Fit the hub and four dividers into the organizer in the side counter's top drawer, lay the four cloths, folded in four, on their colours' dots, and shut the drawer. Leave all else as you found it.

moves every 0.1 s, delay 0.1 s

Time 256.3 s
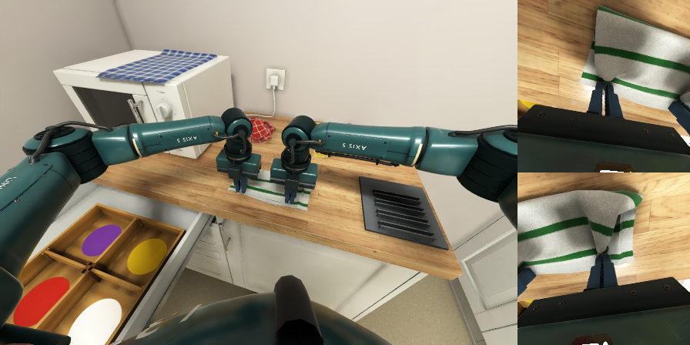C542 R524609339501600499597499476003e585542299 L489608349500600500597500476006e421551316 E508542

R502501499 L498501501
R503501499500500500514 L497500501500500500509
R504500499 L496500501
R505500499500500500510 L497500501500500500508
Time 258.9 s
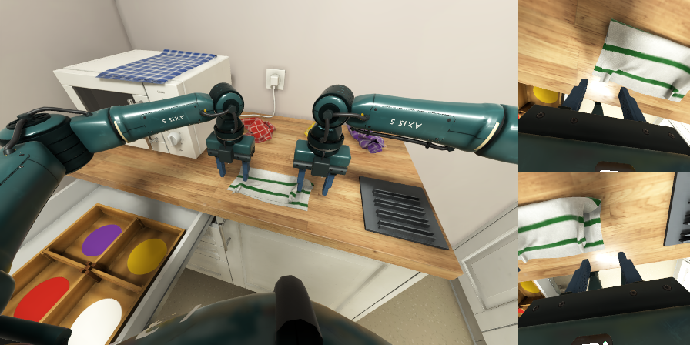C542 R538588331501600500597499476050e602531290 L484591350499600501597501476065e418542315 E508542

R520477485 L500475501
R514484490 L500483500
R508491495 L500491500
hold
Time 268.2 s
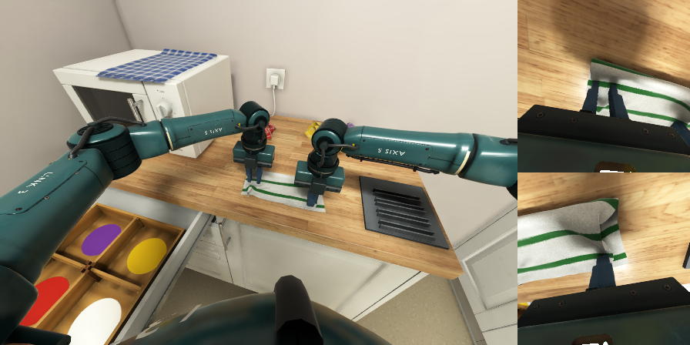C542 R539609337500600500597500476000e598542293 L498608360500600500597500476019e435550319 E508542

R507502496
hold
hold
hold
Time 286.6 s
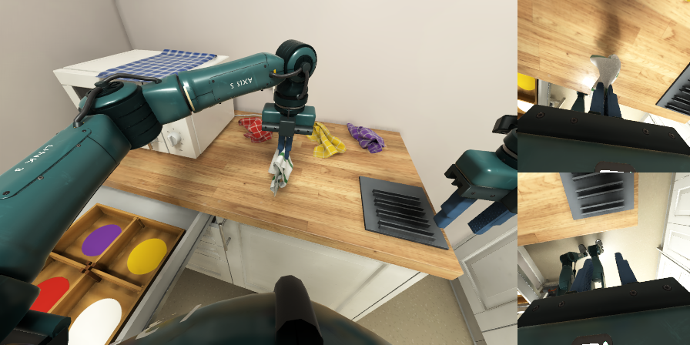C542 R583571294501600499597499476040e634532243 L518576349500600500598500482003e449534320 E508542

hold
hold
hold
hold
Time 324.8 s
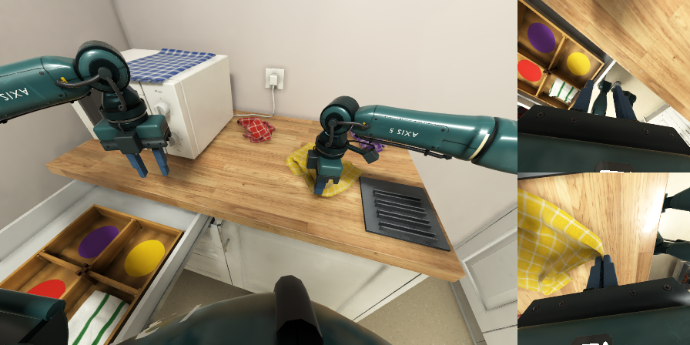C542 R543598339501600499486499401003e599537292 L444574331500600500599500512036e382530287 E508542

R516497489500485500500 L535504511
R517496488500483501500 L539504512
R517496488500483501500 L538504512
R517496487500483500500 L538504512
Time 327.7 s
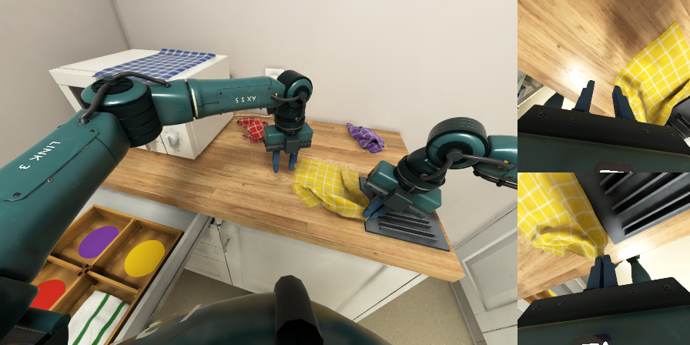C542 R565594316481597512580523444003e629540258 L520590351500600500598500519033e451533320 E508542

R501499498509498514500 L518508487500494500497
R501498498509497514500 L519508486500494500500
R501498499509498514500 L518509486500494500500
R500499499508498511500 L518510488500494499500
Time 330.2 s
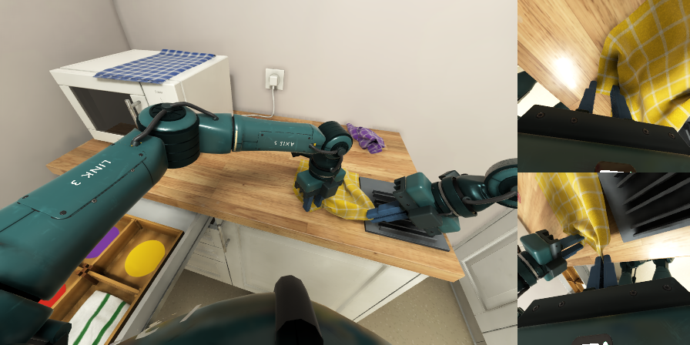C542 R565593315450581531569559458003e635543237 L539608334500600500591500541026e466541318 E508542

L500504500500500500496
L500503500
L500503500500500500495
hold
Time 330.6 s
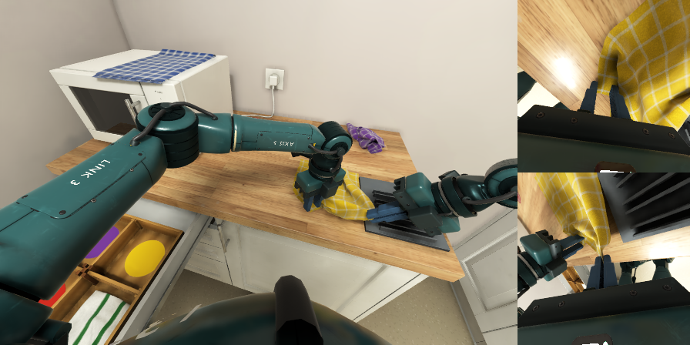C542 R565593315450581531569559458003e635543237 L539608334500600500591499541022e466541317 E508542

L499503500500500500495
hold
hold
hold
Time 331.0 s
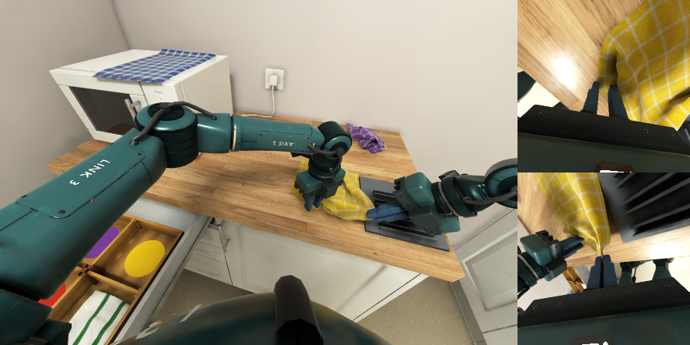C542 R565593315450581531569559458003e635543237 L539608334501600501591499541017e465541318 E508542

L500504500499500501494
hold
L500503500500500500494
L499503500500500500494
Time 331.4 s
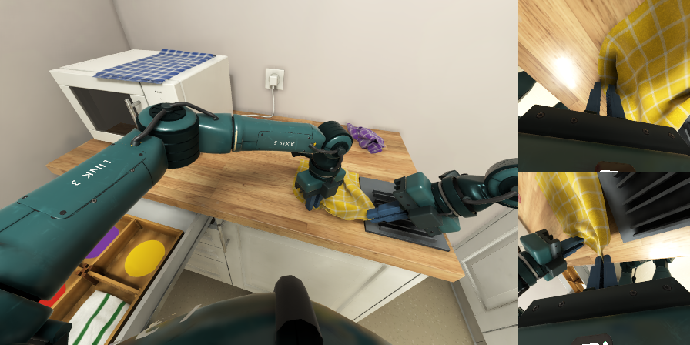C542 R565593315450581531569559458003e635543237 L539608334500600500591500541008e466541317 E508542

hold
hold
L499504500
hold
L499503500
hold
L499504500
hold
L499503500
hold
hold
L499504500
hold
L499503500
hold
hold
L499504500
hold
L499503500
hold
hold
L499504500
hold
L499503500
hold
L499504500
hold
L499503500
hold
hold
L499504500
hold
L499503500
hold
L499504500
hold
L499503500
hold
hold
L499504500
hold
L499503500
hold
hold
L499504500
hold
L499503500
hold
hold
L499504500
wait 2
L495497501500502501500
R500500501 L491490503500504501500
R499499501499500499500 L487481504500506501500
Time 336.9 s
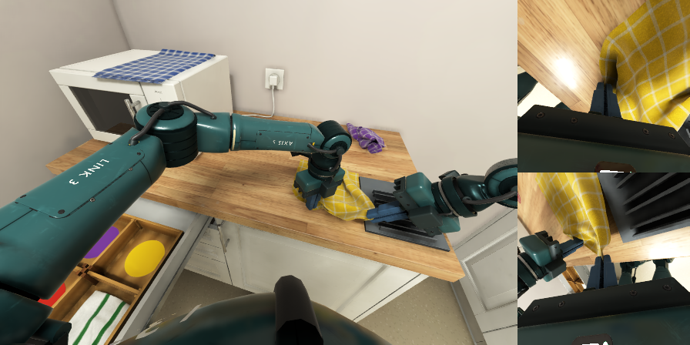C542 R565593315450581531569559458003e635543237 L537607334500600500592500539002e464540318 E508542

R497496501499499497500 L483476503500508501500
R493492502497498494500 L481475499500510500500
R489489503495497492500 L480475496500512500500
R487487504494497490500 L479475494499513500500
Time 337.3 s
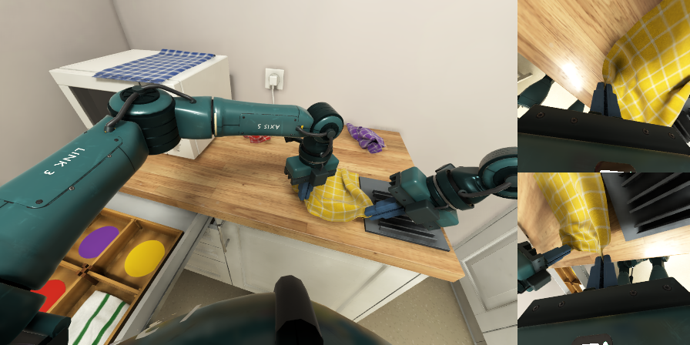C542 R562590316456586526574551457003e634542243 L529596334500600501597500525002e456534319 E508542

R487488504495496490500 L479476493499513500500
R488487504495496489500e489486534 L479476492500513501500e486493501
R488486504495496490500 L480475493500512501500e480488499
R487484502495497490500 L480477493500511500500e479485498
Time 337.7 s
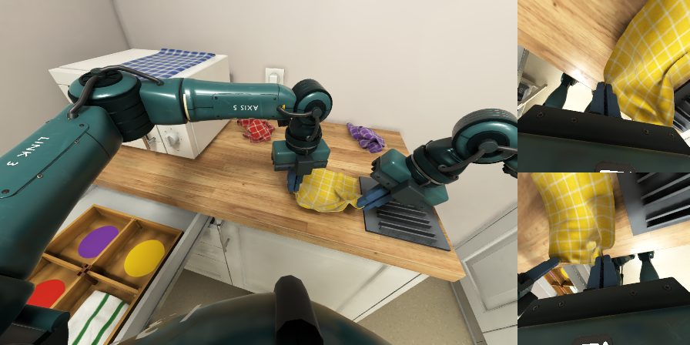C542 R557584317468593517583536458003e629537257 L521585331499600500600501506002e446529319 E508542

R485482499495497491500 L479476494500510500500
R482480496496497491500 L479477493499508500500
R481478494496497492500 L480476494499507500500
R481477493496497492500 L480476494500507500500
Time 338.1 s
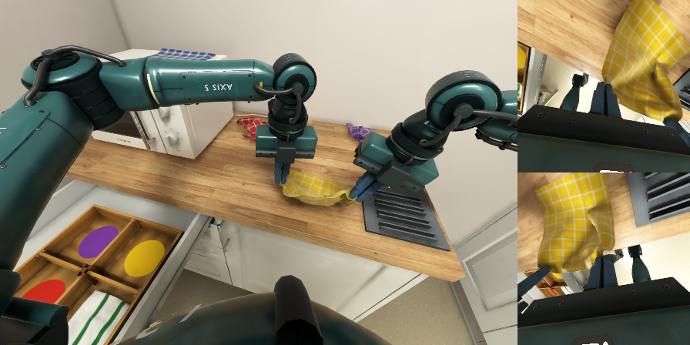C542 R551577316478597511588524460003e624532266 L513577328500600500600500495002e439525318 E508542

R482476493497497492500 L480476494500507501500
R481476493497497492500 L480476494500506501500
R481476493497497492500 L480476494500506500500
R481476494496497492500 L479476494500507500500
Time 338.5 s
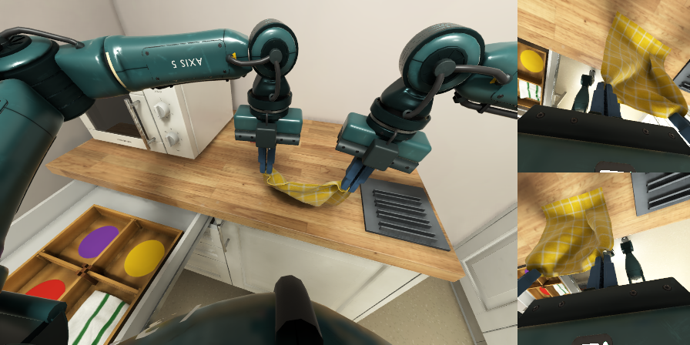C542 R543566313490599505592511463003e616524276 L504566326500600501599501485002e431521316 E508542

R481477493497497492500 L480477493500507501500
R482479489498497494500 L481479490499506501500
R482480485498497497500 L481480486499505500500
R483482482499497499500 L481482482500504500500
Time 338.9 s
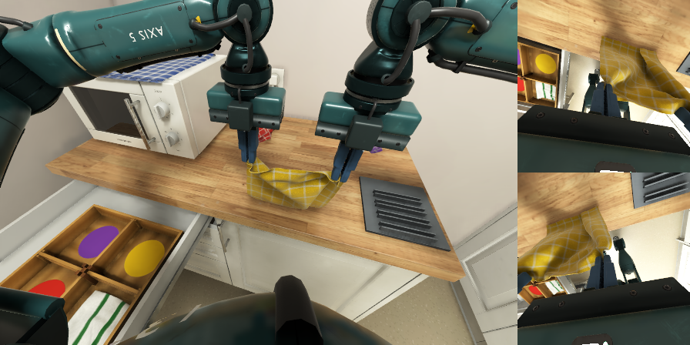C542 R534556309500600500594500467003e603514284 L495556321500600500597500475002e421517313 E508542

R483484481500497499500 L482483481500504500500
R486487484 L486487484500503500500
R491491489 L490491489500502500500
R496496494e498494498 L495496495
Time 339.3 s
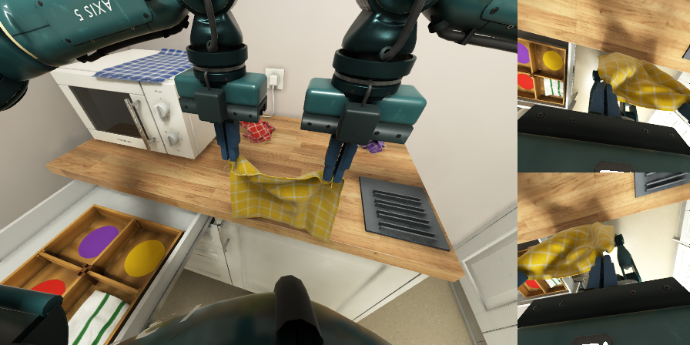C542 R528550303501600500595500470003e600511285 L489550315500600501596500470002e417515310 E508542

Le499496498
L500500500499500501500
R500500501
hold
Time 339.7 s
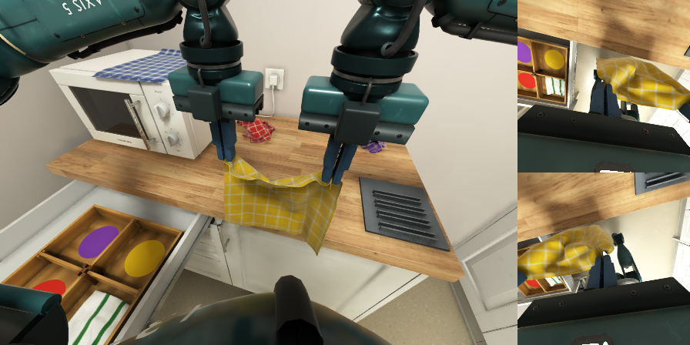C542 R528550302500600500595500470003e599509285 L488550314499600500595501470002e415514309 E508542

R500500500500499500500
hold
R500500500
hold
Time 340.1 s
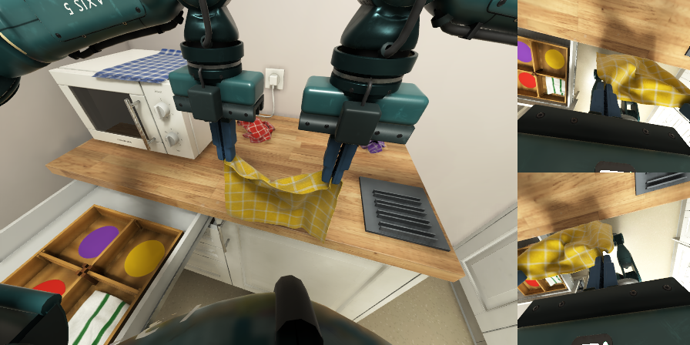C542 R528550302500600500596500470003e599509285 L488550314499600500595501470002e415514309 E508542

hold
hold
hold
hold
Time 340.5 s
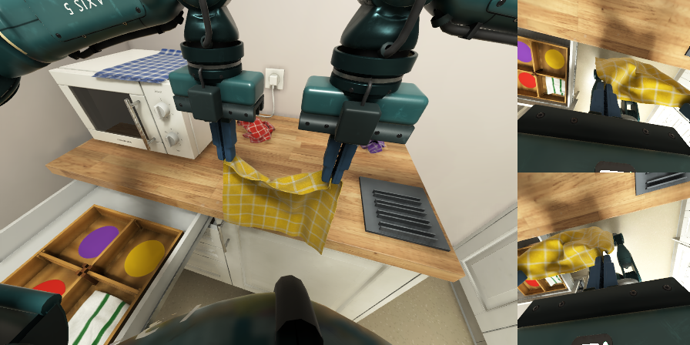C542 R528550302500600500596500470003e599509285 L488550314499600500595501470002e415514309 E508542

hold
hold
hold
hold
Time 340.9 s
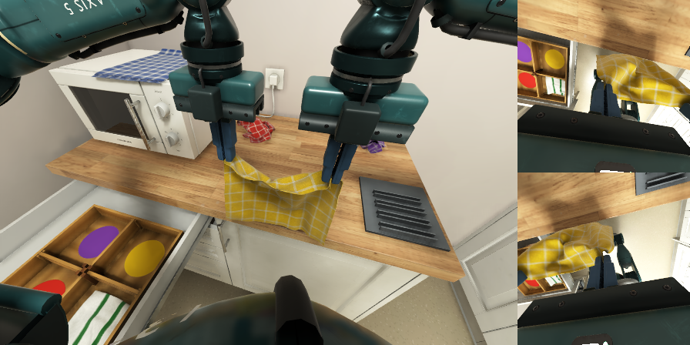C542 R528550302500600500596500470003e599509285 L488550314499600500595501470002e415514309 E508542

hold
hold
hold
hold
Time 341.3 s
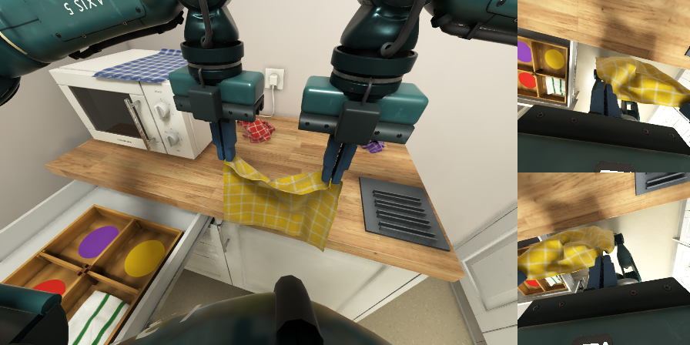C542 R528550302500600500596500470003e599509285 L488550314499600500595501470002e415514309 E508542

hold
hold
hold
hold
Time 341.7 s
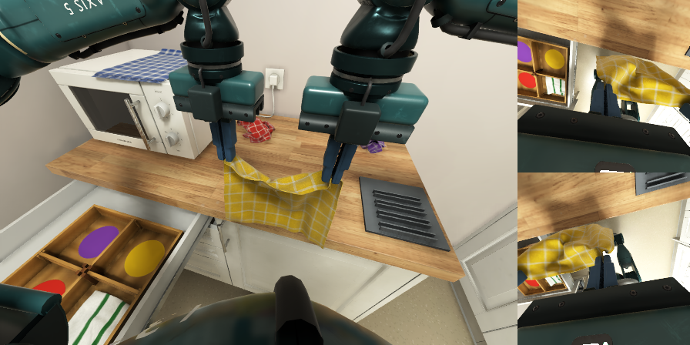C542 R528550302500600500596500470003e599509285 L488550314499600500595501470002e415514309 E508542

hold
hold
hold
hold
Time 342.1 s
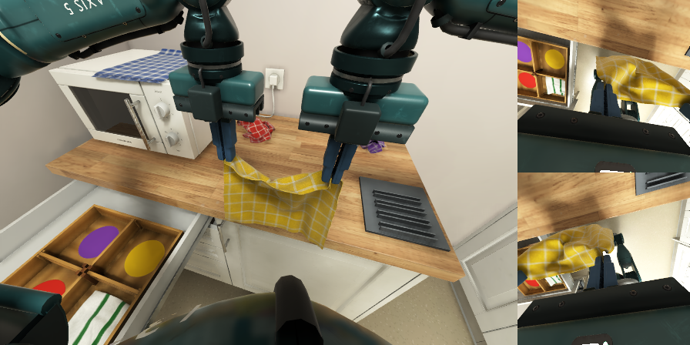C542 R528550302500600500596500470003e599509285 L488550314499600500595501470002e415514309 E508542

hold
hold
hold
hold
hold
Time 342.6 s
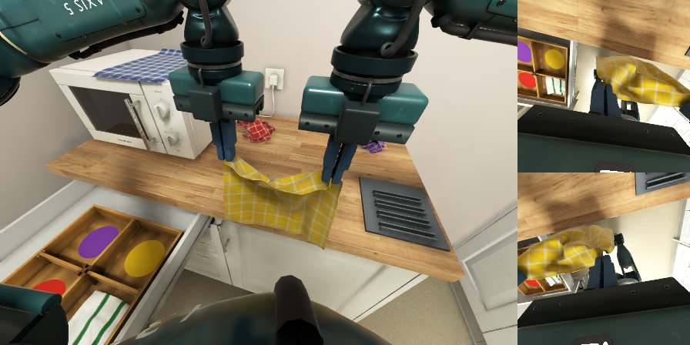C542 R528550302500600500596500470003e599509285 L488550314499600500595501470002e415514309 E508542

hold
hold
hold
R500507499 L499507500
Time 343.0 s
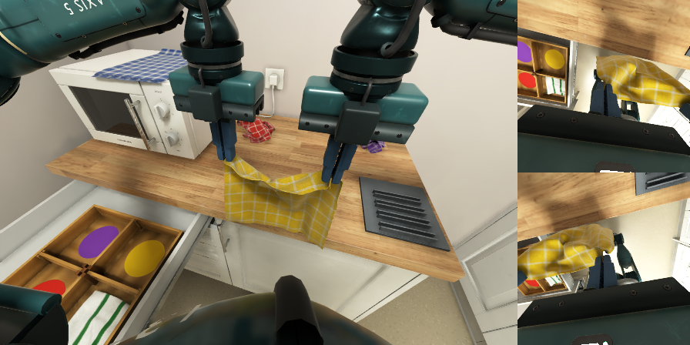C542 R528550302500600500596500470003e599509285 L488550314499600500595501470002e415514309 E508542

R501516499 L499515499
R502524498 L498523499500500499500
R502530498 L497529499
R502532497 L497531499
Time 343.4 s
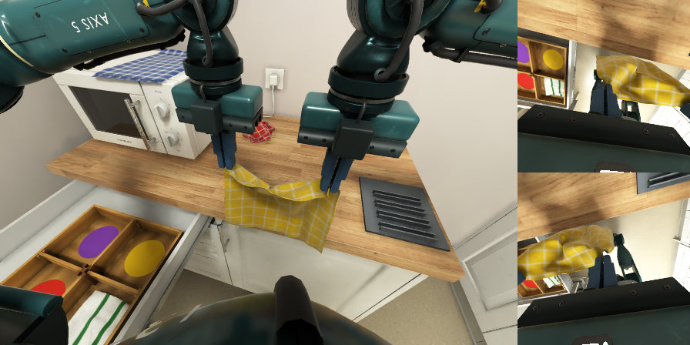C542 R528556301500600500596500470003e600512285 L488556314500600500595500470002e414517310 E508542

R503532499 L498531500
R505527507 L501527508
R506522517e504511501 L504522517e503510504
R507519524e503510501 L507519524e507507505
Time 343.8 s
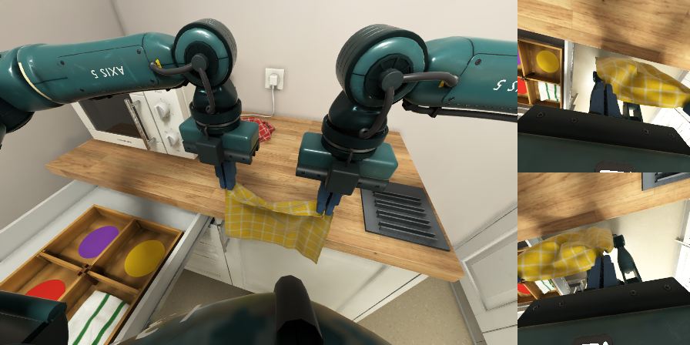C542 R530570303501600500596500470003e602520287 L487569316500600500595500470002e413524311 E508542

R508518526e502511502 L508518526
R508517526e501512503 L508517526
R508517527e501512503 L508517527
R508511528500500501500e498508503 L508511528
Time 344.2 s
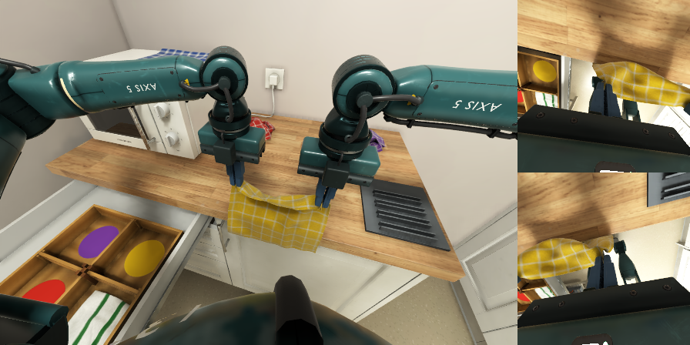C542 R533578314501600500596499470003e603525288 L491577327500600500595500470002e417528314 E508542

R508505530 L508505530
R508501531 L508501531
R508500532 L508500532
R508500532 L508500531
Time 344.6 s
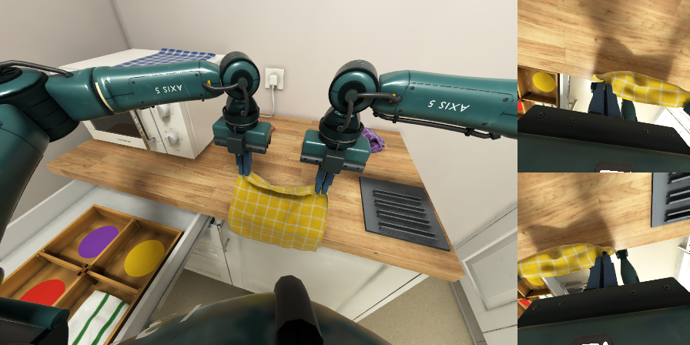C542 R537580326500600499595500470003e601526290 L494579340500600500595500470002e423529316 E508542

R508500532 L509500532
R508500531 L509500532
R509500531 L508500531
R508500532 L508500531
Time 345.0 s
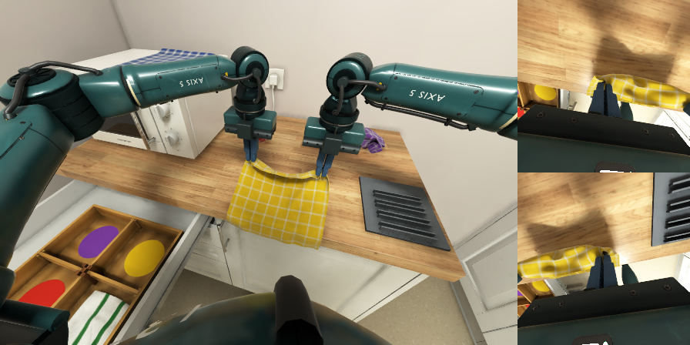C542 R540580340500600499596500470003e597528292 L498579353500600500595500470002e432530318 E508542

R508499532 L508500531
R508499532 L508500532
R508500531 L508500532
R508500531 L509500532
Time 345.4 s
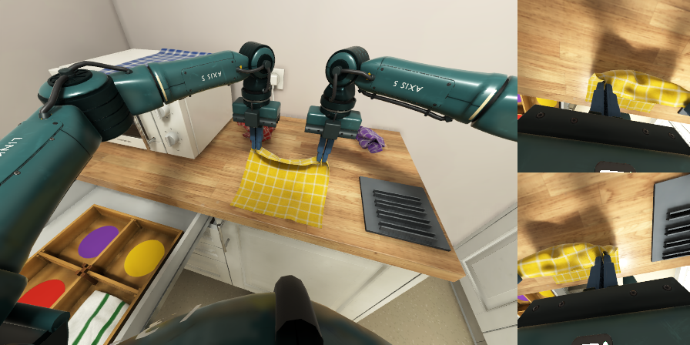C542 R544580353500600499595500470003e590529296 L501579367501600500595499470002e444531320 E508542

R508500531 L509501531500500501500
R507500525 L507501524
R505500517 L505500516
R502500508 L502499509
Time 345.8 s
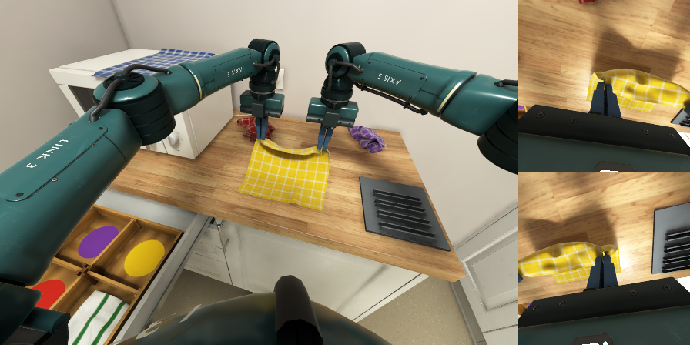C542 R547580364500600499595500470003e583530299 L504579377500600499595500470002e458531318 E508542

R500500503
hold
L500500500
hold
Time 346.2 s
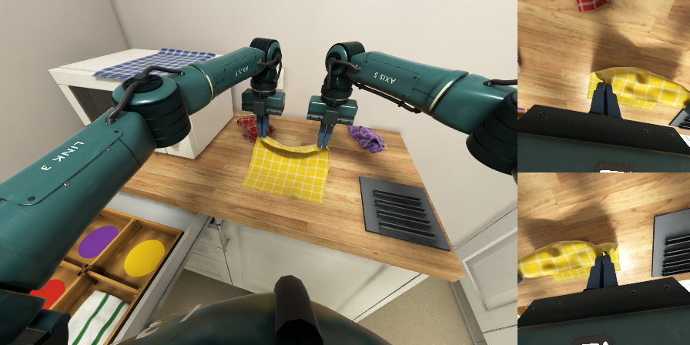C542 R547580366500600500595500470003e581530300 L505579380500600500595500470002e463532318 E508542

hold
R498503503 L497503503
R496507505 L493507505500499500500
R494512499500499500500 L493512499
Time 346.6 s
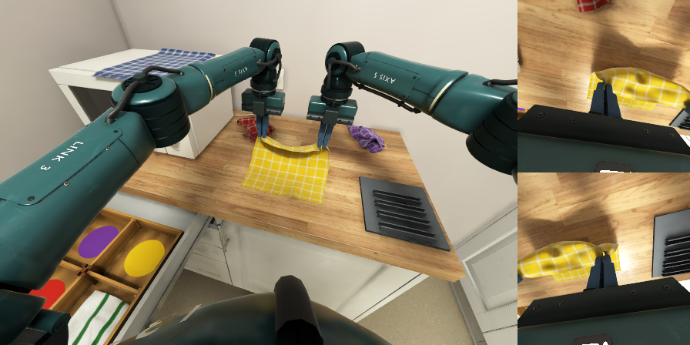C542 R547580367500600500595500470003e581530300 L505579380500600500595500470002e463532318 E508542

R494514490 L493514490
R495515484 L494515483
R495515482 L494515482
R495516482 L495515482500500499500
